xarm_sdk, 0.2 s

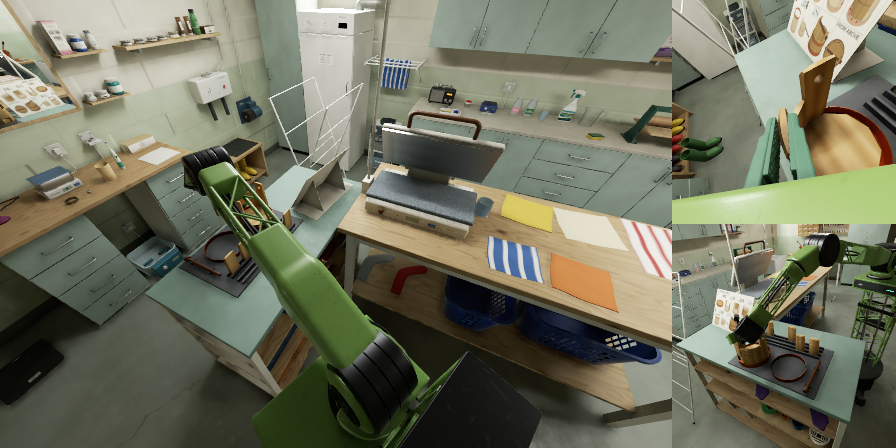R 1154 -189 190, 7 -82 -57, -100 -8 0, 12. Base. Camera 2 141 952, 54 -47 -69, -66 -75 0
arm.set_servo_cartesian([1154.1, -188.6, 190.3, -179.8, -55.3, -85.3])
arm.set_gripper_position(97)
base.move(0.0, 0.0, 0.0)

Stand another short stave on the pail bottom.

arm.set_servo_cartesian([1153.3, -187.9, 156.1, -179.8, -55.2, -85.3])
arm.set_gripper_position(58)
base.move(-0.2, 0.1, 0.0)
